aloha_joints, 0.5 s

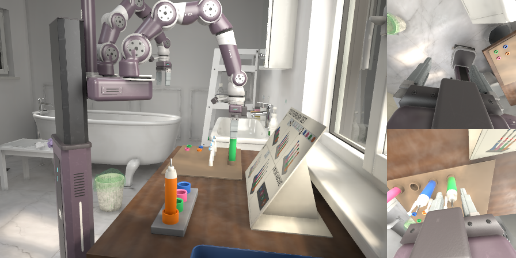R joints 26 39 30 90 0 21 17, 408 -357 137, -1 1 -100, -68 -74 0, 43. L joints 14 19 14 105 0 42 -15, 424 282 318, 0 0 -100, 0 -100 0, 94. Torso joints 833. Base. Camera -373 -1203 370, 56 81 -19, 83 -56 3
[0.253, 0.330, 0.251, 1.827, 0.001, 0.733, -0.253, 1.00, 0.452, 0.681, 0.529, 1.576, 0.005, 0.367, 0.288, 0.46, 0.833, 0.000, 0.000, 0.000]

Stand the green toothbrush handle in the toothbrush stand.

[0.253, 0.328, 0.252, 1.829, 0.001, 0.733, -0.253, 1.00, 0.453, 0.771, 0.550, 1.519, 0.004, 0.310, 0.280, 0.46, 0.833, 0.000, 0.000, 0.000]
